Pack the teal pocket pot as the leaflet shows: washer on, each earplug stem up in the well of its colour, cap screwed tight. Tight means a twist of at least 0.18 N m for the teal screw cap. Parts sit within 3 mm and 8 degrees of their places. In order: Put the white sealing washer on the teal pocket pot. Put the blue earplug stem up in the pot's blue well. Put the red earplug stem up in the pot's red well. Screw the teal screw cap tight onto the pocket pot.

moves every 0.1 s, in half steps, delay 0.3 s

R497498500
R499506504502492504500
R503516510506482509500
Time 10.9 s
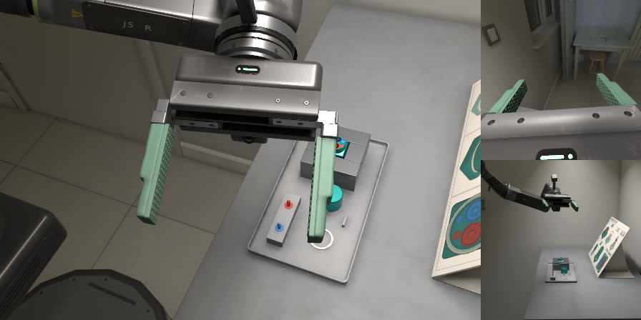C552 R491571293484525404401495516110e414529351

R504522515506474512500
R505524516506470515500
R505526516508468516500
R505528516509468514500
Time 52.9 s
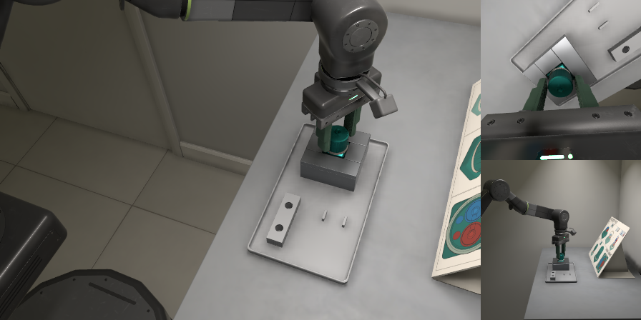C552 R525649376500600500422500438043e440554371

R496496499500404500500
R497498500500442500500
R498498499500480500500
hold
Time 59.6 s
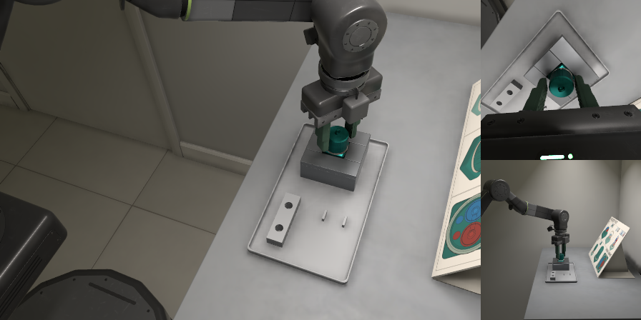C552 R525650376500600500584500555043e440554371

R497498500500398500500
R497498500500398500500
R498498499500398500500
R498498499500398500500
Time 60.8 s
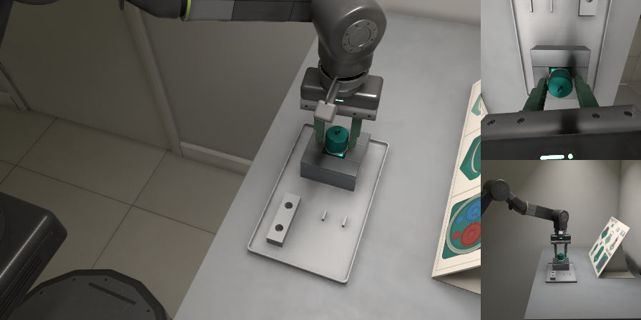C552 R525650376500600500402500521043e440554371

R497498498501398498500
R498496499500400500500
R498498499500400500500
R497498500500398500500
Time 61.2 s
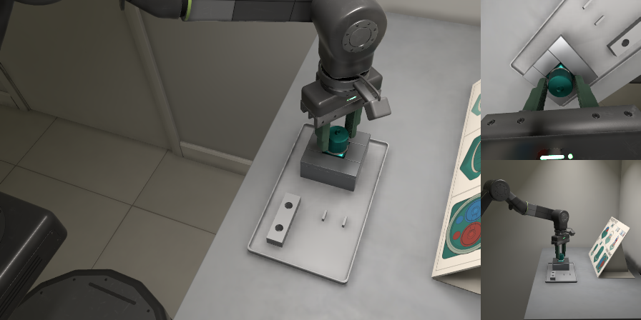C552 R525650376500600500411500454043e440554371

R498498499500404500500
R498498499500442500500
R497498498500482500500
hold
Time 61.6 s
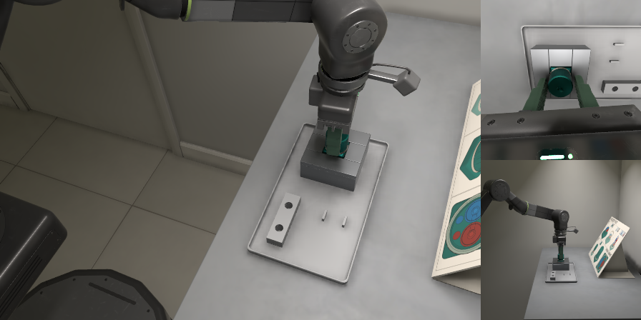C552 R525650376500600500478500402043e440554371

R497498500501500498500
hold
hold
R498498499500500500486
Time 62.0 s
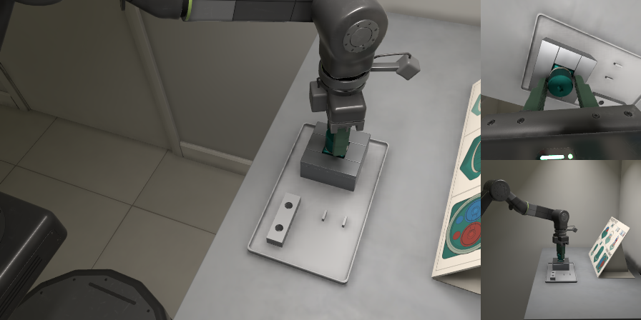C552 R525650376499600500504500400043e440554371

hold
hold
hold
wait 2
R496498499500508500500
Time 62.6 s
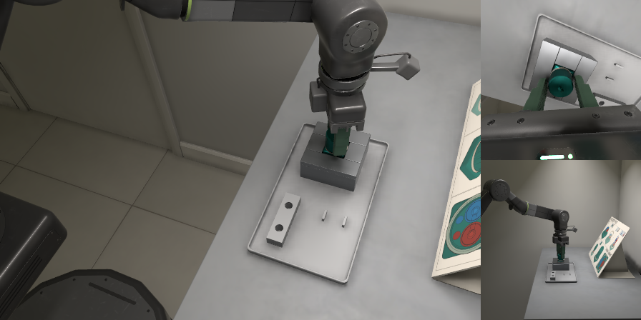C552 R525650376500600500504500400039e440554371

R496498499500544500500
R497498498500582500490
R497498498500598500500
R497498498500602500500
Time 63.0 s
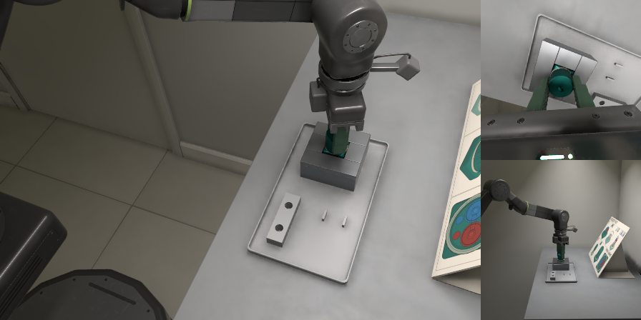C552 R525650376500600500502500400036e440554371

R497498498500602500500
R497498498499602502500
R497498498499602502500
R498498499500602500500
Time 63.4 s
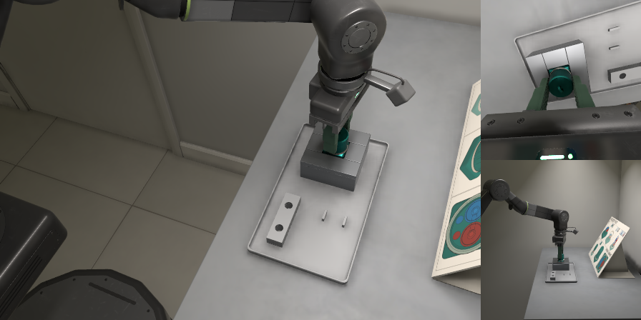C552 R525650376500600501437501422036e440553371

R498498499500602500500
R497498498500602500500
R497498498500602500500
R496498499500602500500
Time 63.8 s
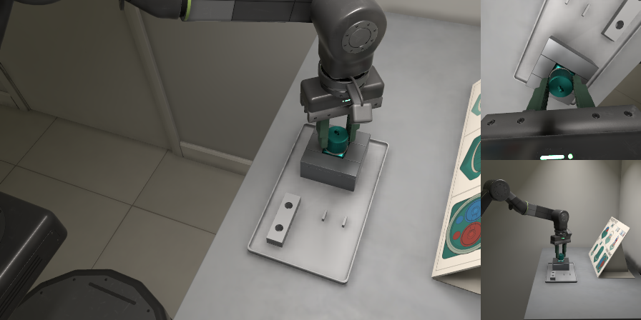C552 R525650376500600500401500489036e440554371

R497498498499602502500
R498498499500602500500
R497498498500602500500
R496498499500602500500
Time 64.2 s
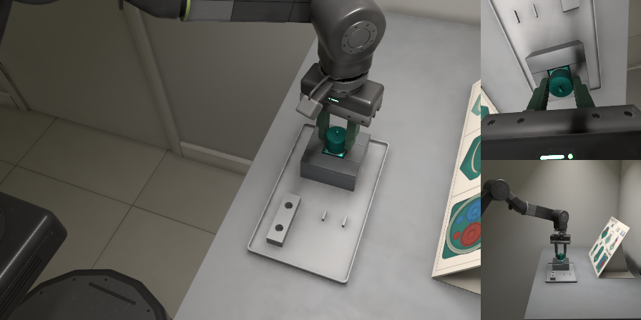C552 R525650376500600500416500555036e440553371

R496498499500602500500
R497498500500602500500
R497498500500602500500
R497498500500602500500
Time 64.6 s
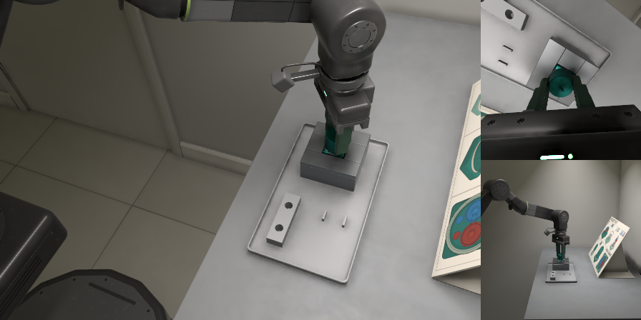C552 R525650376500600500489500599036e440553371

R497498500500602500500
R496498499500602500500
R497498498501602498500
R498498499501602498500
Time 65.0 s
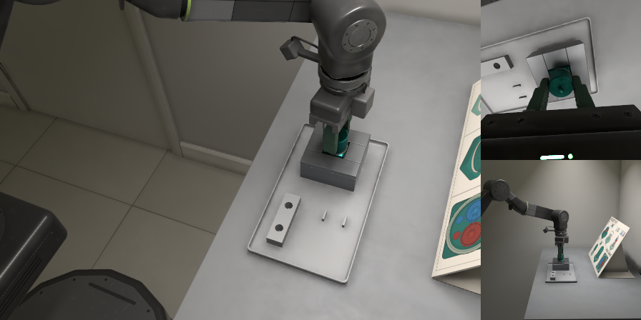C552 R525650376500600499554501584036e440554371

R497498500502602501500
R497498500500602500500
R496498499500602500500
R496498499500602500500
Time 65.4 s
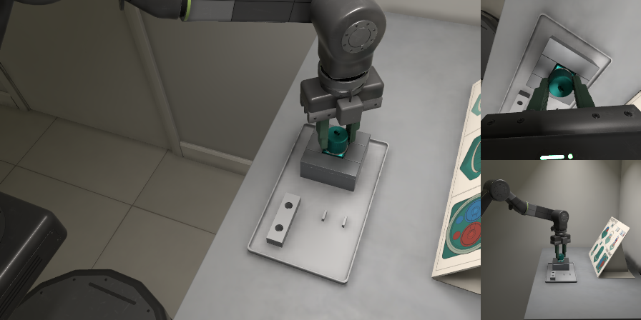C552 R525650376500600500599500511036e440554371

R497498498500602500500
R496498499500594500500
R497498500500558500500
R497498500500520500500
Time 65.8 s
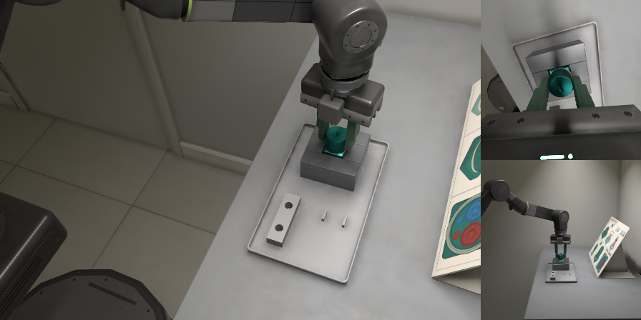C552 R525650376500600500578500438036e440554371

hold
hold
R497498498500500500510
R497498498500500500507
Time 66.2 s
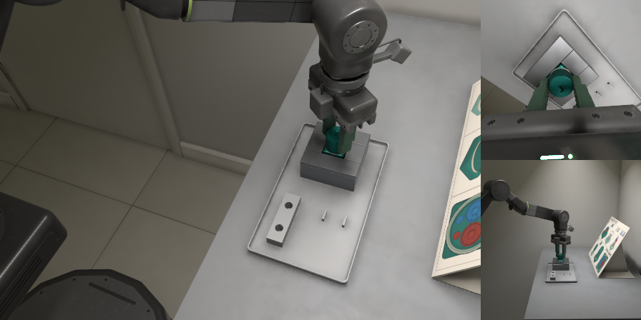C552 R525650376500600500543500410036e440554371

hold
hold
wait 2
R497498500500492500500
R497498500500454500500
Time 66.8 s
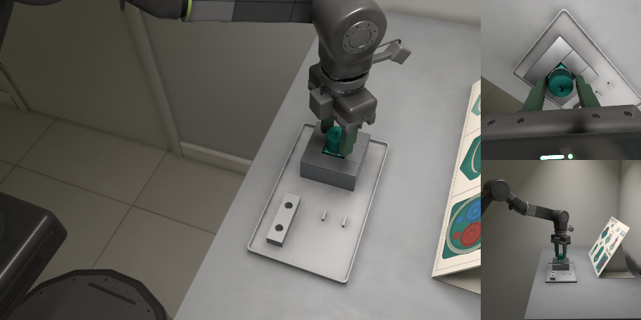C552 R525650376500600500543500410043e440554371

R498498499500416500500
R498498499500400500500
R498498499500396500500
R497496500500394500500
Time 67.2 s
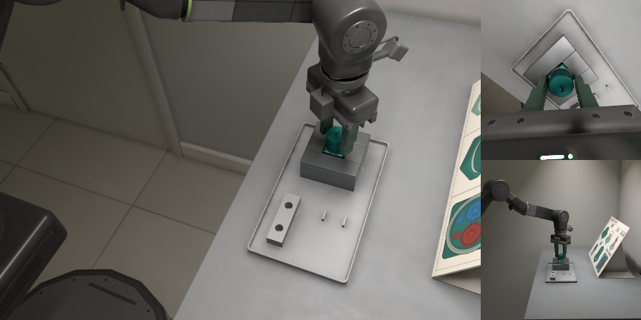C552 R525650376499600500556500417043e440554371

R496496499502394501500
R497498498502396501500
R498498499501396498500
R498498499501396498500
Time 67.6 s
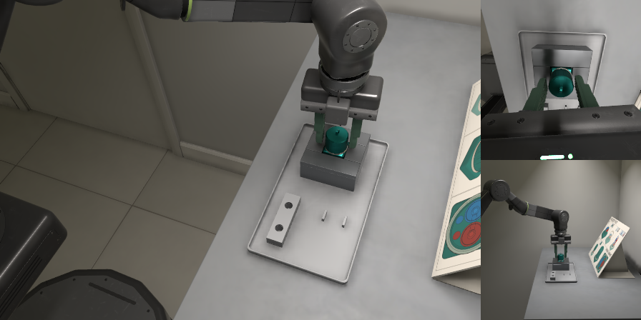C552 R525650376500600499598500482043e440554371

R497498500500396500500
R498498499500394500500
R498498499500394500500
R497498498500396500500
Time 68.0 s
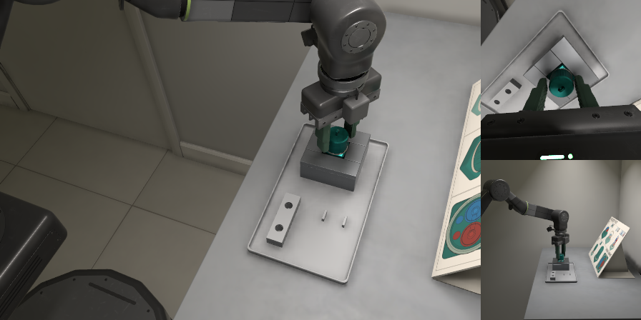C552 R525650376500600500581500558043e440554371

R497498500500404500500
R497498500500440500500
hold
hold
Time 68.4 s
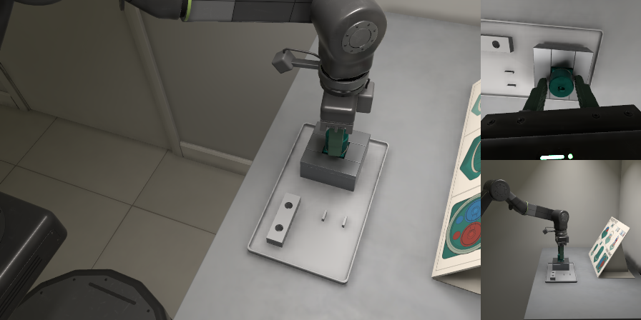C552 R525650376500600500514500599043e440554371

R498498499500500500500
hold
R497498498500500500483
hold
hold
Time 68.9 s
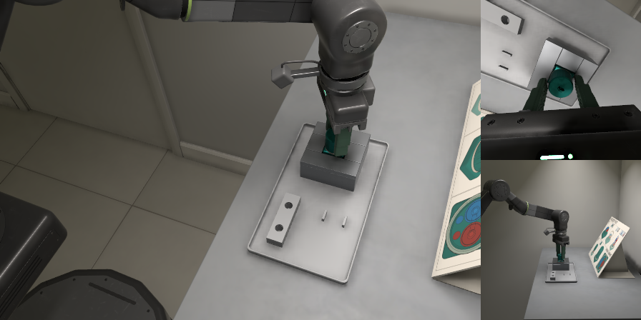C552 R525650376500600500488500599043e440554371

hold
hold
hold
R498498499500506500500
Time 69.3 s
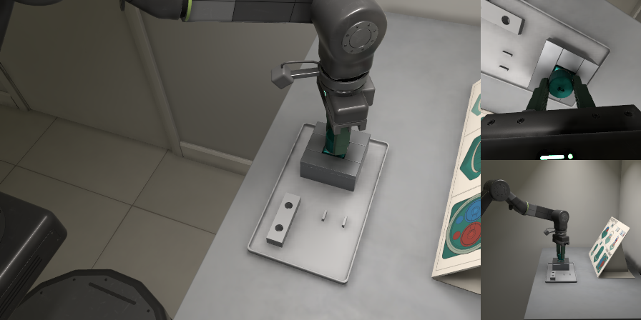C552 R525650376500600500488500599036e440554371

R498498499498540499500
R498498499500576497500
R498498499501592498500
R498498499500594500500
R498498499500594500500
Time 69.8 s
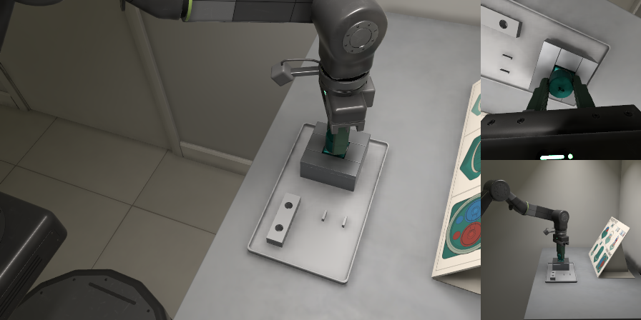C552 R525650376500600500501500600036e440554371

R498498499500594500500
R497498498500594500500
R497498498498594499500
R497498498498594499500
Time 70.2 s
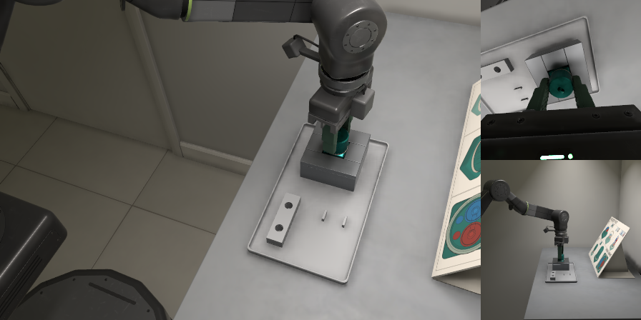C552 R525650376500600500566500575036e440554371

R497498498500594500500
R497498498500594500500
R497498498500592500500
R496498499500580500500
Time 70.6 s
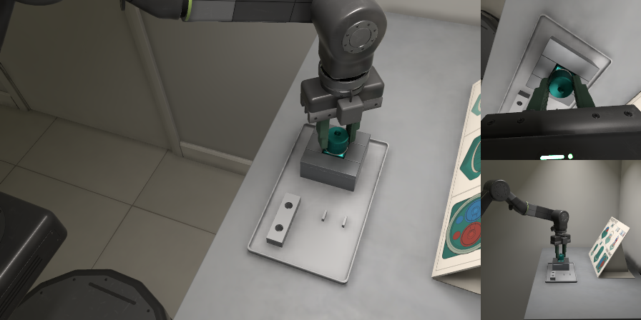C552 R525650376500600500599500513036e440554371

R496498499500566500500
R496498499499550502500
R496498499499536502500
R496498499500524500500
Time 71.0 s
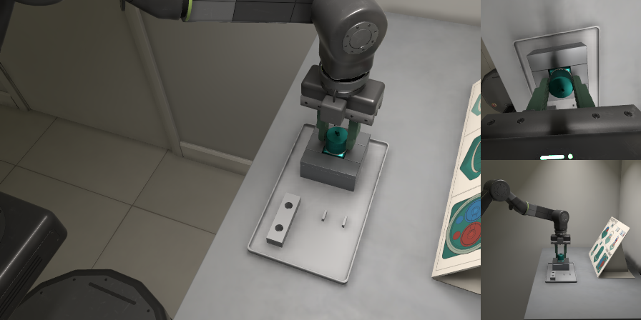C552 R526650376500600500588500453036e440554371

R497498500500518500500
hold
hold
R497498500501504498520
